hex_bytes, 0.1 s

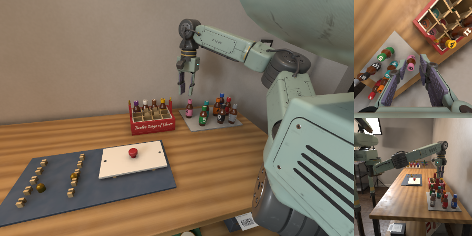R 51 258 702, 0 100 0, -87 0 49, 31. Base. Camera 418, 2 50 87, 100 -3 0

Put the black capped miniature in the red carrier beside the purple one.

79F75481D7F87FB8D6BE9800800800
